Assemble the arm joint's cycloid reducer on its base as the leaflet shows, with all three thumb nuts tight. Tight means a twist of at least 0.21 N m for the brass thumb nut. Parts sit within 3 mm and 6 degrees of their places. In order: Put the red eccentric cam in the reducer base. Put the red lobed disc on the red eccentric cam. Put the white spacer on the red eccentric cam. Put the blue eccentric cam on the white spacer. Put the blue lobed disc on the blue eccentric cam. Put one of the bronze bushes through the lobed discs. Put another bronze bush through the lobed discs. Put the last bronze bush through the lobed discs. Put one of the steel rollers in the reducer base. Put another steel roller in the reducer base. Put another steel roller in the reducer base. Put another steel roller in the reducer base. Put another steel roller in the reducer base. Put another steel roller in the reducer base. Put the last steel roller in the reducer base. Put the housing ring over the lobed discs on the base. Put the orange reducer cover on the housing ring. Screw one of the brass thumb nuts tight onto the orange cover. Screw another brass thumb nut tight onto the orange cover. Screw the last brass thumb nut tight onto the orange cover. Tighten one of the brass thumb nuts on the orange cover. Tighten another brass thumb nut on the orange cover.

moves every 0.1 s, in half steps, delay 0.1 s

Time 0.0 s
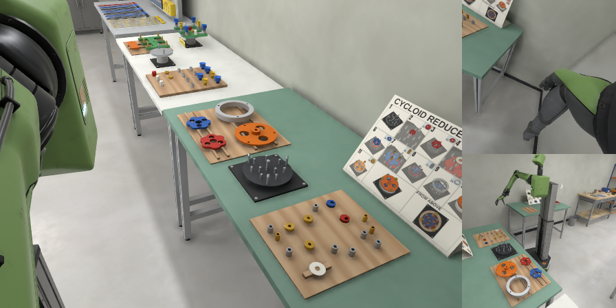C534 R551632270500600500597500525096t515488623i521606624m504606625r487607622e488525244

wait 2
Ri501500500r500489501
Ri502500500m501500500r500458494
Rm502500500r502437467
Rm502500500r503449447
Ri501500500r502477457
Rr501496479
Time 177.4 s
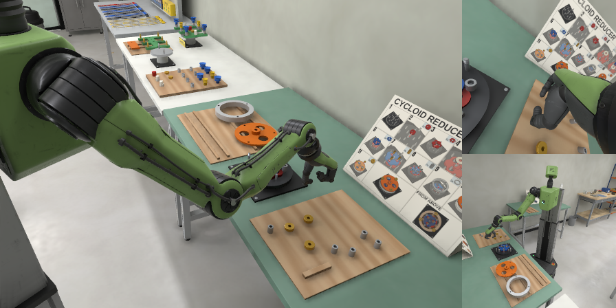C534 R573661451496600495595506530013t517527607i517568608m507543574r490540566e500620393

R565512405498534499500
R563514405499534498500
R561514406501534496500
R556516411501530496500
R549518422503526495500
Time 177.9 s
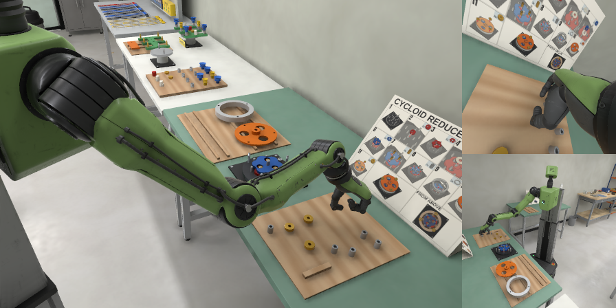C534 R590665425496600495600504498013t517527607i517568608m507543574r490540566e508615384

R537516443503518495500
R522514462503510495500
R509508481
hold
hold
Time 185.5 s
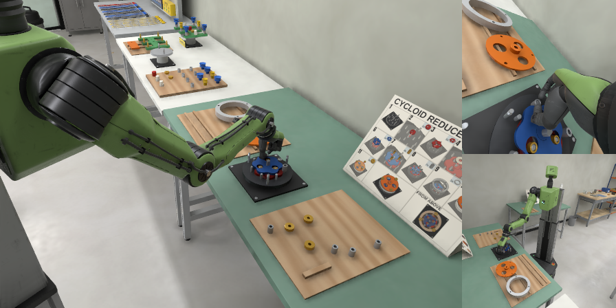C534 R538667501500600500559500581009t518529607i518562609m507544564r490542557e481619422

Ri499503499m500499506r500499505
R500498500m500499507r500499506
R500482500m500500506r500499506
R501464498m500500504
R507454488500504500500
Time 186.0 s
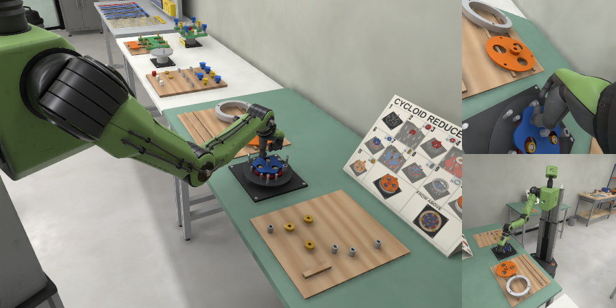C534 R538663500500600500559500581010t518529607i517565608m507544572r490540565e481619422

R514454471500508500500r500500501
R523468451500516500500
R530490434501520502500
R533510431500522500500
R531522436500520500500m500500501
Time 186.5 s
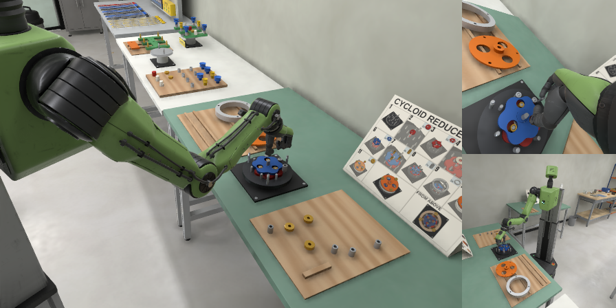C534 R544657487500600501570500571010t518529607i517565608m507543573r490540566e483624413

R520528456500514500500
R511528476
R507518489498502501500
hold
R500500500500500500500
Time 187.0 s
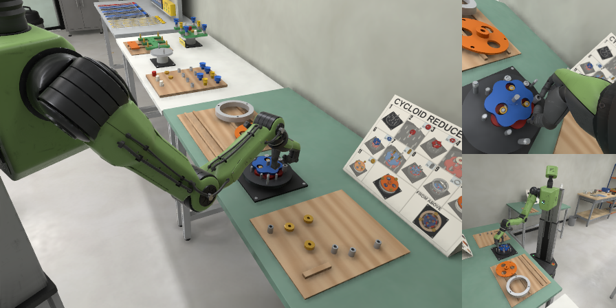C534 R547663480500600500575500566010t518529607i517565608m507543574r490540566e484626408

hold
hold
R500506500
R500512500
R498514501
R498512501
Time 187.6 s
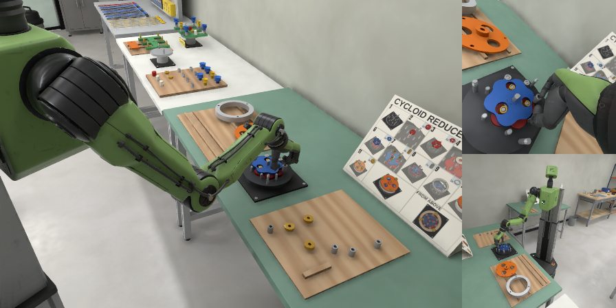C534 R547664480500600500575500566010t518529607i517565608m507543574r490540566e484626407

R500512500
R500512500
hold
R499510498i500501502
hold
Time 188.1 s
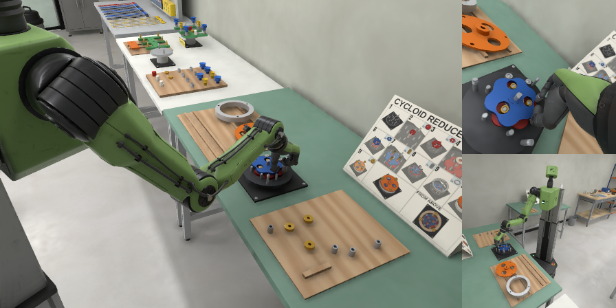C534 R547666480500600501575499566010t518529607i518564606m507543574r490540566e483626407

Ri499501503
Ri499502503
hold
Ri499503503
hold
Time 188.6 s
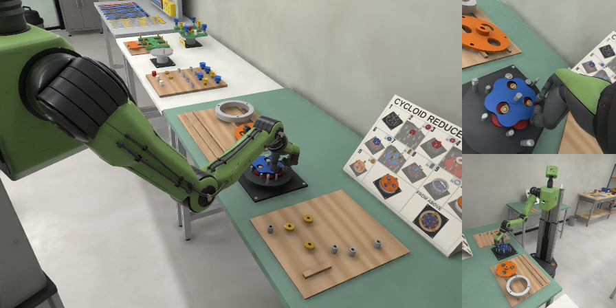C534 R547665481500600501575499566009t518529607i518564606m507543574r490540566e483626407

R499508496i499503504
R499492496
R502476493
R517470480498506501500
R532470461496514501500t499497500i500501498
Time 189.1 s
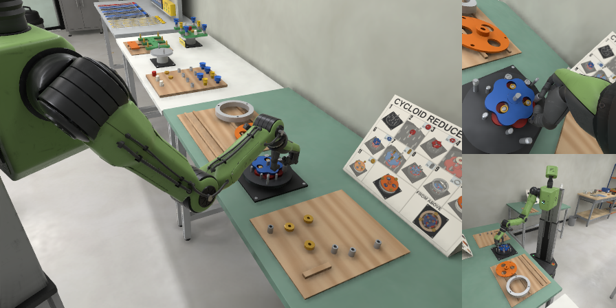C534 R548662479500600500575500566011t518529607i517567610m507543574r490540566e485626406

R550482437494522502500
R563494420492528502500i500501498
R568504414490532503500
R570506414490534503500
R570506414492534502500
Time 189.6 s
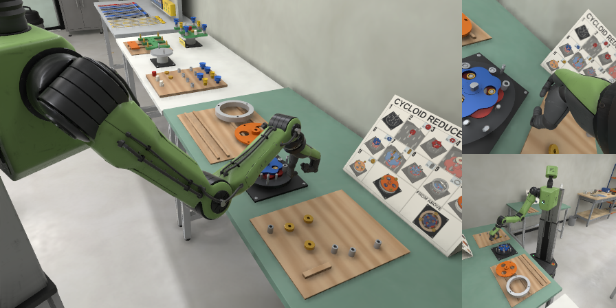C534 R563660460497600494589506545014t517526607i517568608m507543574r490540566e495623397

R569506412492536502500
R569508410494536502500
R569510410496536499500
R569510410496534499500
R569510410498534499500
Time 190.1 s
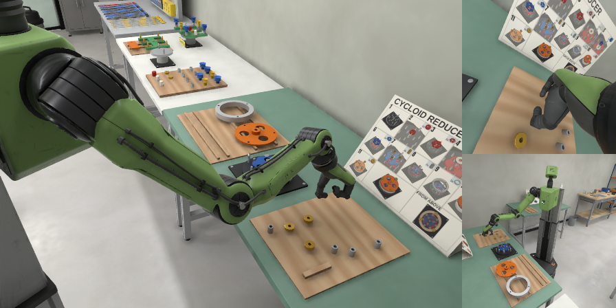C534 R582663435492599490599509512014t517526607i517568608m507543574r490540566e506617389

R567512410501534496500
R565514411503532495500
R560516417504528493500
R550516426506524492500
R535516445504516493500
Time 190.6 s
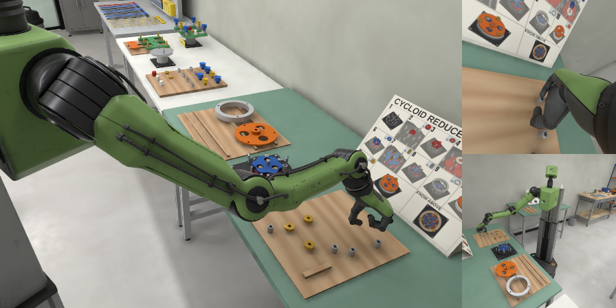C534 R599667412493600495598506483014t517526607i517568608m507543574r490540566e514609383

R521514466504508493500
R509508483
R502502493
hold
hold
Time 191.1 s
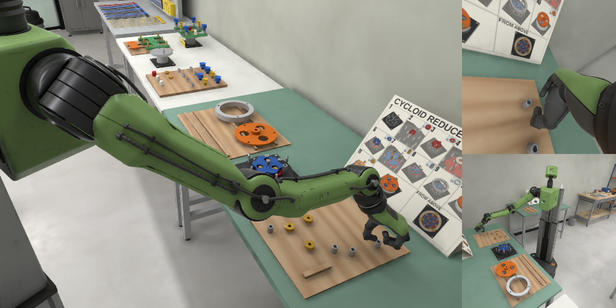C534 R604669406497600497597502477014t517526607i517568608m507543574r490540566e514608382

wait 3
R500504508500496500500
R501510518501492498500
R501516518503492497500
R500520515503492497500
R500522508503494497500
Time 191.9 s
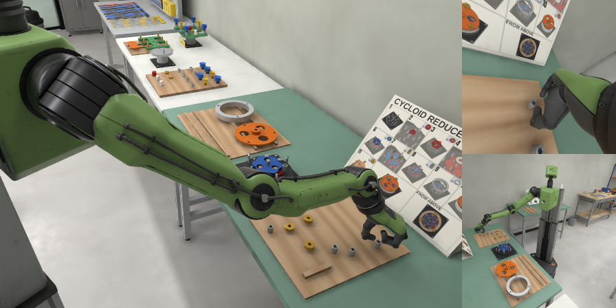C534 R604672409499600498598501482014t517526607i517568608m507543574r490540566e514608384

R499520502t501504500i501495500
R500512500t501505500
Ri500495500
Ri501495500
R498500501i501495500
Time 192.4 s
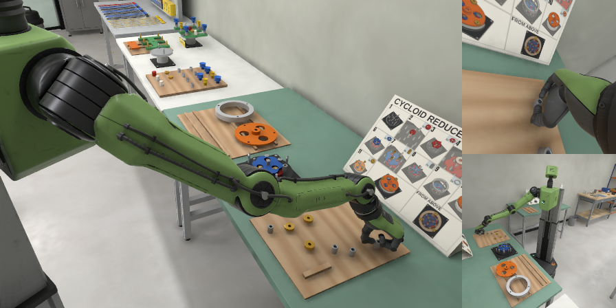C534 R604675410500600500599500484007t518531607i518563608m507543574r490540566e514608385

Rt500502500i501495500
Rt500501500i500499500
Rt500501498i500498498m500500499
Rt500502498i500497497m500500497r500500497
hold
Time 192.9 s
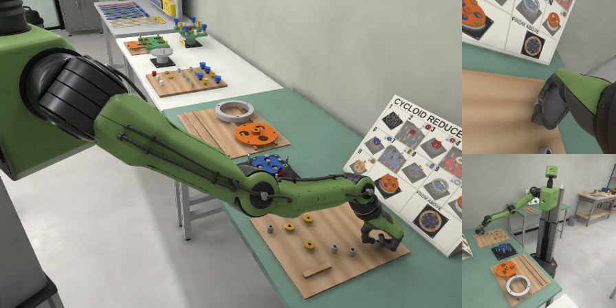C534 R604676410500600500599500484004t518531606i518559607m507543573r490540565e514608385

R500496500t500504499i501496499m500500497r500500497
R501482502498502501500t500503499m500500497r500500497
R501468502497504503500i501495499m500500497
R497456505495504504500m500500497r500500497
R490448514495502506500
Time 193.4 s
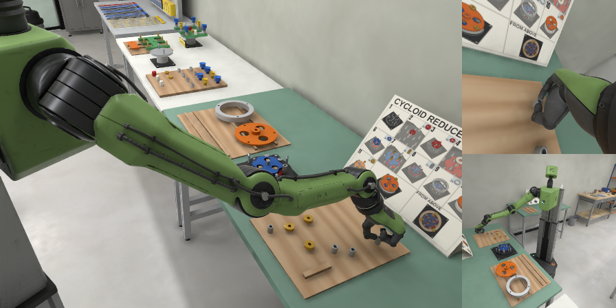C534 R604669410498600498598502482003t518533606i519559609m507543568r490540560e514608384

R468444539492494509500m500500497r500501498
R446444563490484514500
R430454580491474513500
R424464586493468511500m500501498r500501499
R421472589496464507500
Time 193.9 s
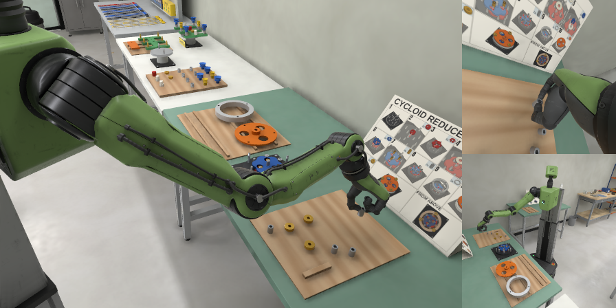C534 R589656427490599489599510499003t518533606i519559609m507544565r490541558e510612388

R421478589499462504500
R419484592501462504500
R418488592503460503500
R418490592504460501500
R419494592506460500500
